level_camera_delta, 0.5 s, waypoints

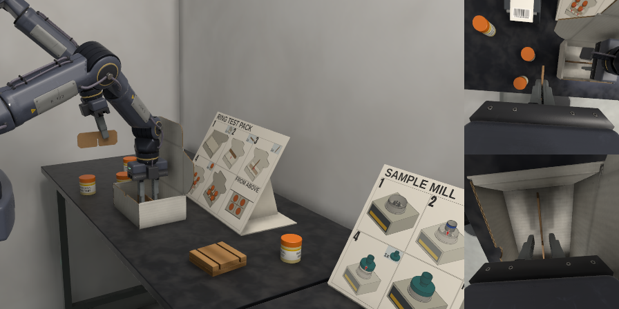R -242 543 1470, 0 100 0, 85 0 53, 30. L -395 371 1588, 22 97 14, 53 0 -85, 2. Base. Camera 587, 1 26 97, 100 -2 0

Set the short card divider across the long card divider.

R501465499500501500500 L505502497500500500498 B500500500
